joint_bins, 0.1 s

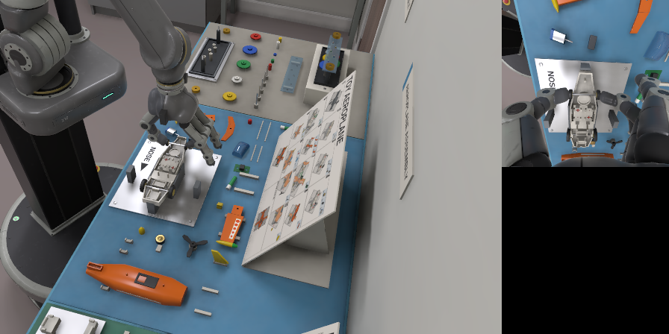R joints -23 6 -1 139 -10 39 -16, 383 131 64, 3 2 -100, 88 47 4, 50, tips 0 -39 163, 30 95 176, 0 34 162, -30 94 176. Torso joints 654. Base. Camera 1006 -387 887, -40 53 -75, 75 66 7

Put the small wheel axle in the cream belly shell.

128 129 128 128 128 127 130 59 128 128 128 128 128 128 128 128 128 128 128 128 128 128 128 128
